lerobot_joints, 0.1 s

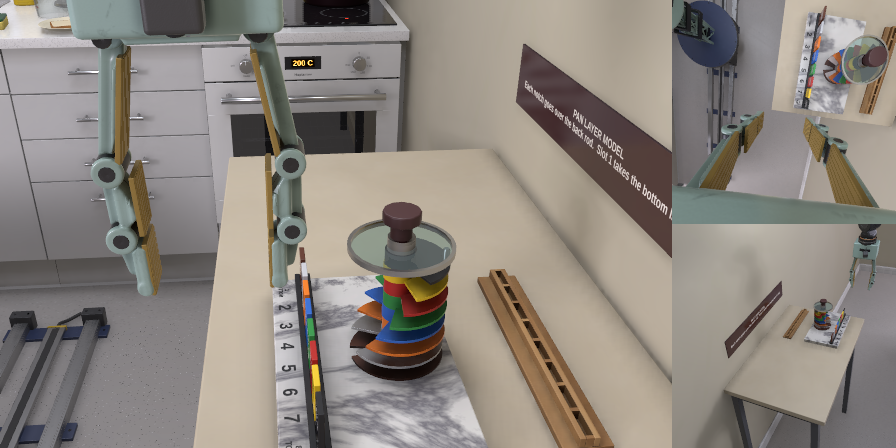R joints 28 30 99 1 51 59, 705 -350 1123, 2 0 -100, 100 6 2, 80. Torso joints 145. Base. Camera 779 -788 1377, 3 88 -47, 100 -4 0
{"j1.pos": 27.6, "j2.pos": 29.6, "j3.pos": 98.6, "j4.pos": 0.5, "j5.pos": 51.1, "j6.pos": 58.7, "grip.pos": 45, "t1.pos": 144.8, "forward.pos": 0.0, "left.pos": 0.0, "turn_left.pos": 0.0}

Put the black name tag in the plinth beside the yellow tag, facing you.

{"j1.pos": 28.1, "j2.pos": 28.7, "j3.pos": 98.3, "j4.pos": 0.1, "j5.pos": 53.0, "j6.pos": 58.5, "grip.pos": 45, "t1.pos": 144.6, "forward.pos": 0.0, "left.pos": -0.1, "turn_left.pos": 0.0}
